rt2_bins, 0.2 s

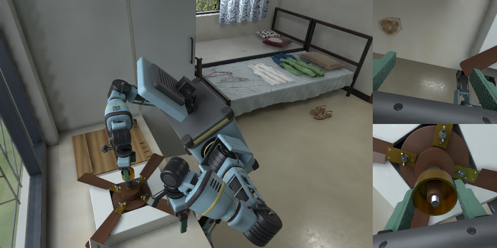R 432 50 220, 0 -2 -100, -30 -95 1, 57. L 334 400 305, -1 0 -100, 0 -100 0, 110. Base. Camera 530 932 1089, -33 -75 -58, -92 40 0

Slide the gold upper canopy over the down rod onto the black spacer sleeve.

0 128 128 120 128 128 128 150 128 128 128 128 128 128 0 128 128 128
